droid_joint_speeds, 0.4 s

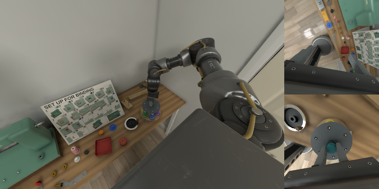R joints 90 56 -118 106 -64 -7 -77, 448 -410 131, 0 0 -100, 58 -82 0, 29. L joints 151 40 -122 131 -69 40 -133, 380 280 482, 0 0 -100, 78 -62 0, 110. Torso joints 810. Base. Camera 112 -50 746, 53 -43 -73, -63 -78 0

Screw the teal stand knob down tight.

[-0.14, 0.03, 0.20, -0.03, -0.10, -0.04, 1.89, 0.85, -0.01, 0.00, 0.00, 0.01, 0.01, -0.02, 0.01, 0.00, 0.006, 0.000, 0.000, 0.000]
